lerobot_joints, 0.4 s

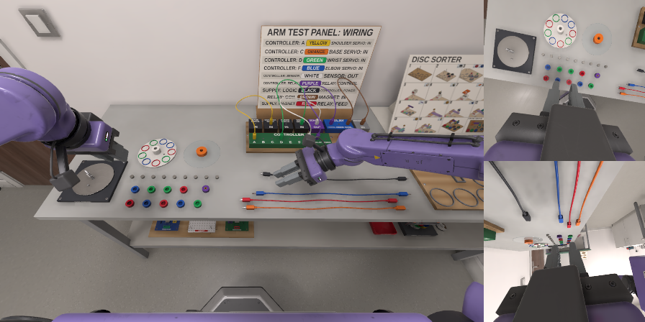R joints 127 52 33 112 1 -45 93, 452 -114 99, -4 79 -62, -99 -10 -6, 21. L joints 169 76 35 132 -50 -100 80, 421 291 245, 37 0 -93, 0 -100 0, 21. Torso joints 687. Head 0 52. Camera 125 0 596, 62 0 -78, 0 -100 0
{"right_j1.pos": 126.7, "right_j2.pos": 51.8, "right_j3.pos": 33.3, "right_j4.pos": 112.2, "right_j5.pos": 1.1, "right_j6.pos": -45.4, "right_j7.pos": 92.8, "right_grip.pos": 22, "left_j1.pos": 169.4, "left_j2.pos": 76.4, "left_j3.pos": 34.7, "left_j4.pos": 132.4, "left_j5.pos": -49.8, "left_j6.pos": -100.4, "left_j7.pos": 80.1, "left_grip.pos": 22, "t1.pos": 686.6, "pan.pos": 0.0, "tilt.pos": 51.7}

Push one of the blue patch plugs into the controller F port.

{"right_j1.pos": 115.4, "right_j2.pos": 51.1, "right_j3.pos": 37.6, "right_j4.pos": 109.7, "right_j5.pos": 5.0, "right_j6.pos": -40.2, "right_j7.pos": 86.6, "right_grip.pos": 22, "left_j1.pos": 169.4, "left_j2.pos": 76.5, "left_j3.pos": 34.6, "left_j4.pos": 132.5, "left_j5.pos": -49.8, "left_j6.pos": -100.5, "left_j7.pos": 80.1, "left_grip.pos": 22, "t1.pos": 686.6, "pan.pos": -0.1, "tilt.pos": 51.7}
